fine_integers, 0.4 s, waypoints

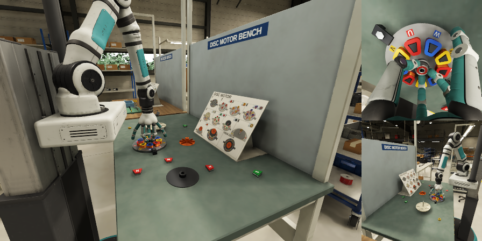R 262 260 41, 0 0 -100, 0 -100 0, 25, tips 0 -20 146, 91 -29 145, 12 17 146, -12 17 146, -90 -29 145. Base. Camera 280 -595 389, 18 94 -28, 98 -19 -1
26226,25985,4054,31405,52,-56,2484,0,-1969,14626,9092,-2914,14480,1210,1706,14616,-1209,1674,14615,-8970,-2922,14459,0,0,0

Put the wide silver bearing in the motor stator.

26229,25977,3462,31416,53,-47,1018,0,-1224,14280,9133,-2964,14466,759,1125,14341,-838,1145,14343,-9023,-2955,14485,-14,-19,0
